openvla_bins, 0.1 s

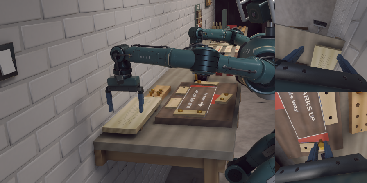R 317 -108 1849, 6 96 27, -95 -3 32, 19. L -44 63 1274, 7 96 28, -95 -2 31, 110. Base. Camera 523, -6 -96 -27

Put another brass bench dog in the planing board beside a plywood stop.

147 127 130 128 128 128 22 128 128 128 128 128 128 255 128 128 128
